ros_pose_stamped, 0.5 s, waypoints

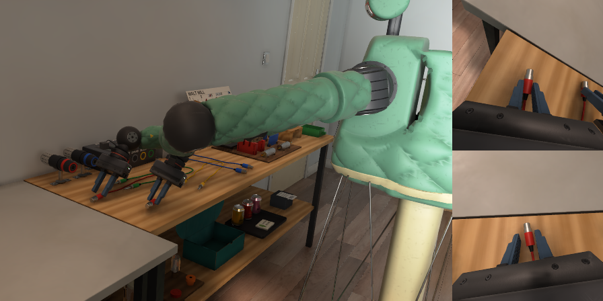R 840 476 32, 5 63 -77, 99 7 11, 30. L 648 432 39, 13 58 -80, 97 10 23, 17. Camera -132 1513 607, 43 -86 -28, -88 -46 9
right_pose: {position: {x: 0.8396, y: 0.4764, z: 0.0323}, orientation: {x: -0.628, y: -0.701, z: -0.267, w: 0.207}}
right_gripper: {position: 0.0297}
left_pose: {position: {x: 0.6476, y: 0.4317, z: 0.0394}, orientation: {x: -0.610, y: -0.727, z: -0.279, w: 0.145}}
left_gripper: {position: 0.0175}

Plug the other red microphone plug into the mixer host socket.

right_pose: {position: {x: 0.8419, y: 0.4760, z: 0.0213}, orientation: {x: -0.628, y: -0.702, z: -0.267, w: 0.206}}
right_gripper: {position: 0.0000}
left_pose: {position: {x: 0.6473, y: 0.4318, z: 0.0396}, orientation: {x: -0.611, y: -0.727, z: -0.277, w: 0.146}}
left_gripper: {position: 0.0000}
